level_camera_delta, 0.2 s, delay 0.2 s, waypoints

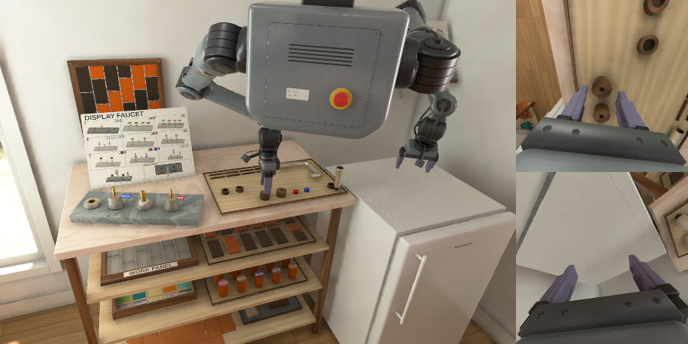R 594 578 1145, 11 88 46, -97 0 23, 94. L 59 703 1172, 0 100 0, -17 0 99, 53. Base. Camera 766, 2 48 88, 100 -4 0

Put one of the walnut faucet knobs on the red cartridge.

R500500500499500500500 L500524500500500500500 B500499500
